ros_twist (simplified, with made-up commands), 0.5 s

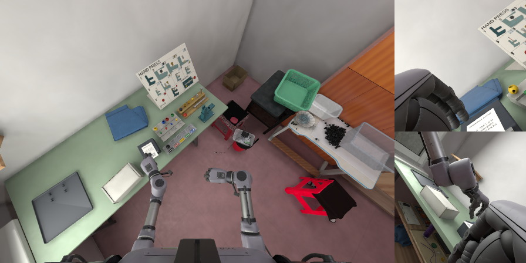R 239 -62 148, 5 43 -90, 10 89 44, 0, tips 21 44 80, 20 48 125, 5 43 74, -11 40 66, -27 37 60. L 363 293 138, 44 30 -85, -70 -48 -53, 22, tips 15 -29 125, 22 -66 125, 5 -65 125, -11 -40 66, -27 -38 60. Base. Head 0 69. Camera 216 0 985, 36 0 -93, 0 -100 0

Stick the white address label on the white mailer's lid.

right_twist: {linear: {x: 0.000, y: 0.000, z: 0.000}, angular: {x: 0.00, y: 0.00, z: 0.00}}
right_gripper: {position: 0.000}
right_thumb: {thumb_x: 0.000, thumb_y: 0.000, thumb_z: 0.000}
right_index: {index_x: 0.000, index_y: 0.000, index_z: 0.000}
right_middle: {middle_x: 0.000, middle_y: 0.000, middle_z: 0.000}
right_ring: {ring_x: 0.000, ring_y: 0.000, ring_z: 0.000}
right_little: {little_x: 0.000, little_y: 0.000, little_z: 0.000}
left_twist: {linear: {x: -0.003, y: -0.003, z: -0.030}, angular: {x: 0.06, y: -0.08, z: 0.00}}
left_gripper: {position: 0.022}
left_thumb: {thumb_x: 0.000, thumb_y: 0.000, thumb_z: 0.000}
left_index: {index_x: 0.000, index_y: 0.000, index_z: 0.000}
left_middle: {middle_x: 0.000, middle_y: 0.000, middle_z: 0.000}
left_ring: {ring_x: 0.000, ring_y: 0.000, ring_z: 0.000}
left_little: {little_x: 0.000, little_y: 0.000, little_z: 0.000}
cmd_vel: {linear: {x: 0.000, y: 0.000}, angular: {z: 0.000}}
head: {pan: 0.00, tilt: 0.00}
